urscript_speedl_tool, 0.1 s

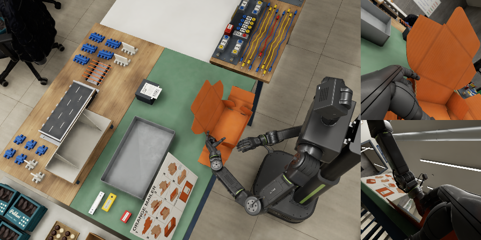R 204 1844 644, -85 44 -29, -40 -90 -18, 70, tips 13 -2 105, 18 80 105, 3 81 105, -11 81 102, -23 82 89. L 60 1770 711, 50 16 85, 86 -18 -48, 62, tips 13 11 103, 17 -91 103, 5 -37 63, -8 -34 56, -18 -32 51. Base. Camera 1853, -7 91 42, 100 8 0

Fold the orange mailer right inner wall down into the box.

speedl(in_tool([-0.027, 0.007, 0.023, 0.00, 0.00, 0.00]), a=5) # right
rq_move(33) # right
set_thumb([0.000, 0.000, 0.000]) # right
set_index([0.000, 0.000, 0.000]) # right
set_middle([0.000, 0.000, 0.000]) # right
set_ring([0.000, 0.000, 0.000]) # right
set_little([0.000, 0.000, 0.000]) # right
speedl(in_tool([-0.025, 0.015, -0.001, 0.00, 0.00, 0.00]), a=5) # left
rq_move(63) # left
set_thumb([0.000, 0.000, 0.000]) # left
set_index([0.008, 0.014, -0.010]) # left
set_middle([0.000, 0.000, 0.000]) # left
set_ring([0.000, 0.000, 0.000]) # left
set_little([0.000, 0.000, 0.000]) # left
set_base([0.000, 0.000, 0.00])
